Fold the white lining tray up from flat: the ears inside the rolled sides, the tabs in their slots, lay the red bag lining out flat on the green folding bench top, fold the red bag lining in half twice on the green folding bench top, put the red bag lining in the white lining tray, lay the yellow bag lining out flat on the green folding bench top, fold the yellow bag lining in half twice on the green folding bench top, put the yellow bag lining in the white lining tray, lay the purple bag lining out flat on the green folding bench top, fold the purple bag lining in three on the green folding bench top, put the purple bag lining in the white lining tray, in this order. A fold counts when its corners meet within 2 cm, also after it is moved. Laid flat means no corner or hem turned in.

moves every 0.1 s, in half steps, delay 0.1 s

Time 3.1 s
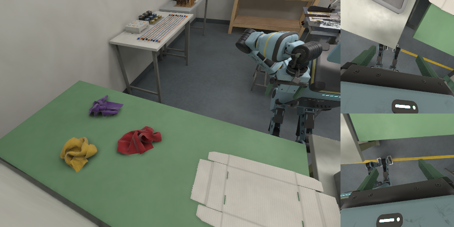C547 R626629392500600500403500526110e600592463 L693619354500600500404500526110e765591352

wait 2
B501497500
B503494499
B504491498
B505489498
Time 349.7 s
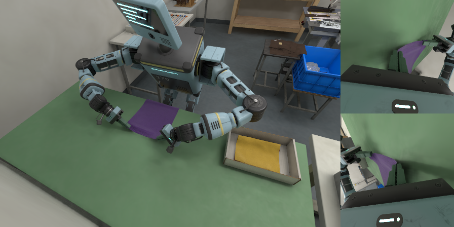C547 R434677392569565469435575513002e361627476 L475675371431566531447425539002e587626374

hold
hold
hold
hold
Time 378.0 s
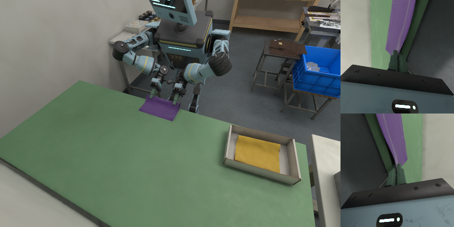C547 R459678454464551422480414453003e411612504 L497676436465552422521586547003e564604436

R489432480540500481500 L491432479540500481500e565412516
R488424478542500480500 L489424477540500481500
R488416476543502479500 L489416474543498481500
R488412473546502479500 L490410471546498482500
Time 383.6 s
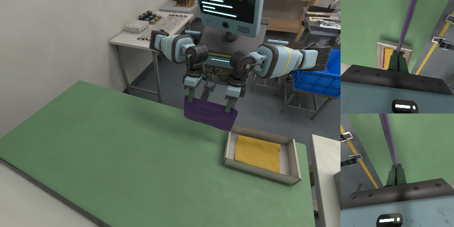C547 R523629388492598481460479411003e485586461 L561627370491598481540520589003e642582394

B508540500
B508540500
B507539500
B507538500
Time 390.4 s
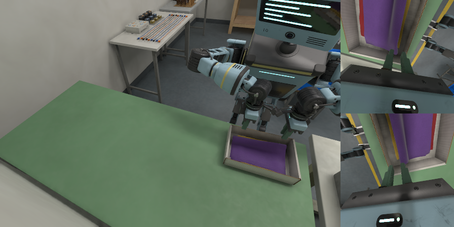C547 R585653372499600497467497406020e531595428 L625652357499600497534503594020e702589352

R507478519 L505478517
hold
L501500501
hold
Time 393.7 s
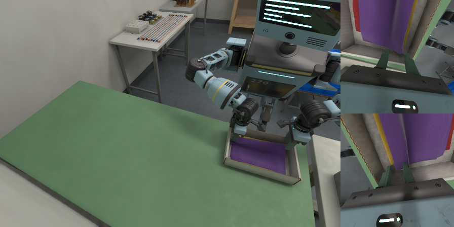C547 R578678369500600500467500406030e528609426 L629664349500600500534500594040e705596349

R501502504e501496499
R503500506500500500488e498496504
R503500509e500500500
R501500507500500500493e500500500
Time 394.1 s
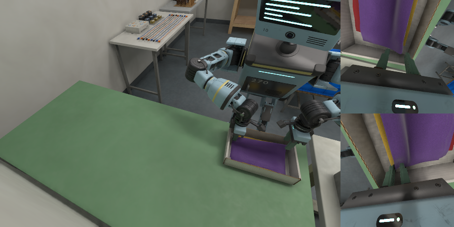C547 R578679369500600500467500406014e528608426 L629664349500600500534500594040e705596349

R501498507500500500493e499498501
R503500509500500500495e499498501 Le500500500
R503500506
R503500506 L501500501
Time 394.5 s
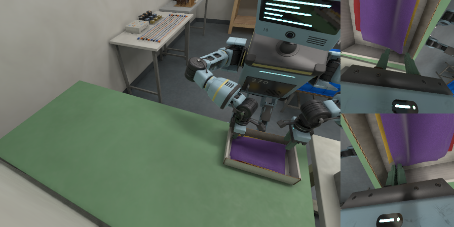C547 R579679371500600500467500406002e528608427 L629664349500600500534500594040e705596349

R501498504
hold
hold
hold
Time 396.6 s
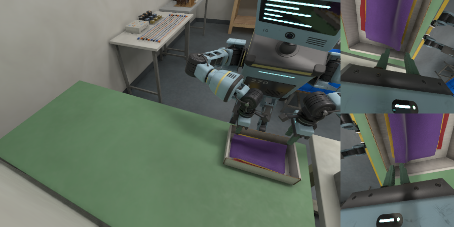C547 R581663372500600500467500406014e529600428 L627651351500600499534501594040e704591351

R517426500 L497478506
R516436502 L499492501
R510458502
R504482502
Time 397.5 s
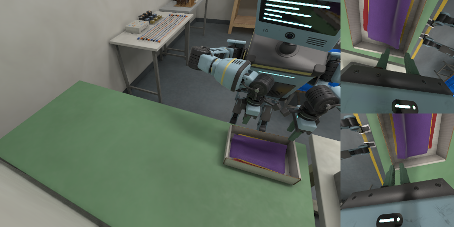C547 R584649373500600500467500406022e531594429 L627648352500600500534500594047e705589352

R475476532500504500540 L545474501500502500500e545486507
R465466547500504500534 L564464500500506500500e565486510
R457458557500506500500 L578456501500506500500e579490514
R453456561500506500500 L582454502501506501500e583492518
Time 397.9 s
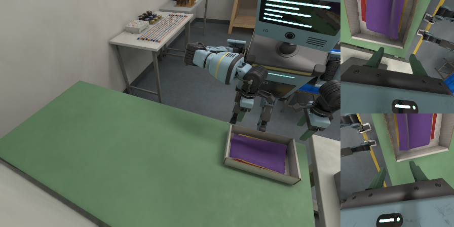C547 R578643380500600500464500407070e526592435 L638642352500600500536500593070e713587353

R456458558500506500500 L579456502501506501500
R459462553501506501500 L571460502501506499500
R471472539503504500500 L552472500e544520505
R481482524 L533482500
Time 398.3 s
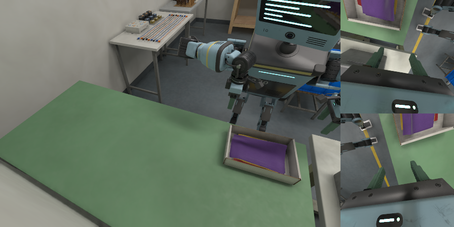C547 R568634393500600500460500408070e518590450 L655633353499600500540500592070e732588357

R490492510500502500500 L516492499501502499500
L504496499
hold
hold
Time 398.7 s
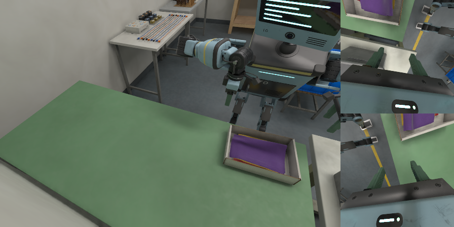C547 R567633394500600500459500409070e518590452 L657632352500600501541499591070e733589357

hold
hold
hold
hold
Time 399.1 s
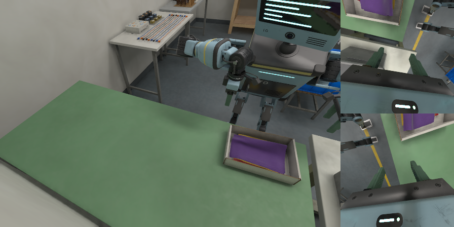C547 R567633394500600500459500409070e518590452 L657632352500600501541499591070e733589357

hold
hold
hold
hold
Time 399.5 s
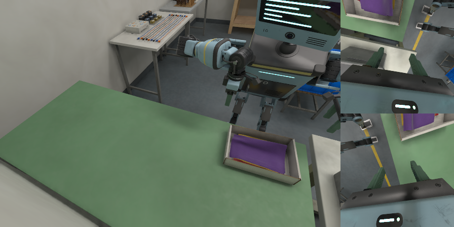C547 R567633394500600500459500409070e518590452 L657632352500600501541499591070e733589357

done
